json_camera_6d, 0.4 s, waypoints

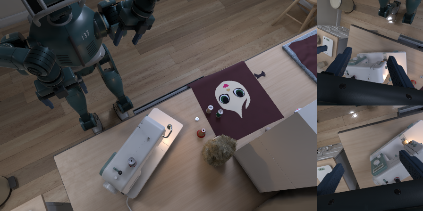R -309 -28 762, -3 41 91, 87 -43 22, 110. L -116 -229 794, -46 52 72, 73 -23 64, 70. Camera 1208, 3 -41 -91
{"right": {"position": [-0.309, -0.028, 0.762], "rotation": [-0.487, -0.802, 0.345, 0.873, -0.434, 0.222], "gripper": 0.110}, "left": {"position": [-0.116, -0.229, 0.794], "rotation": [-0.497, -0.823, 0.275, 0.735, -0.231, 0.638], "gripper": 0.070}}

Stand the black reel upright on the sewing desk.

{"right": {"position": [-0.309, -0.029, 0.762], "rotation": [-0.487, -0.802, 0.345, 0.873, -0.434, 0.222], "gripper": 0.110}, "left": {"position": [-0.123, -0.167, 0.793], "rotation": [-0.526, -0.850, 0.031, 0.213, -0.096, 0.972], "gripper": 0.070}}
